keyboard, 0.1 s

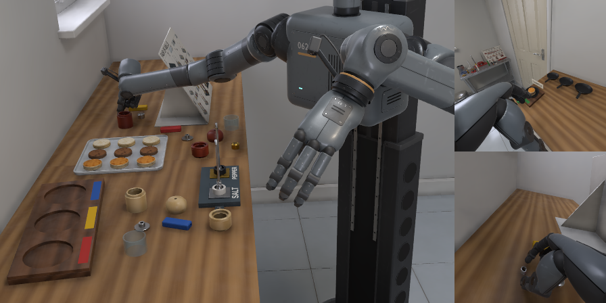R -429 729 2058, -41 91 3, 26 9 96, 14, tips 16 25 123, 25 68 125, 6 44 75, -13 40 66. L 80 404 831, -39 89 23, 42 -5 91, 96, tips 17 13 122, 29 -106 123, 6 -107 125, -18 -107 121. Base. Camera 1610, -2 41 91, 100 6 0

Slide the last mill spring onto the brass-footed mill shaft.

R> a1 f5 x1
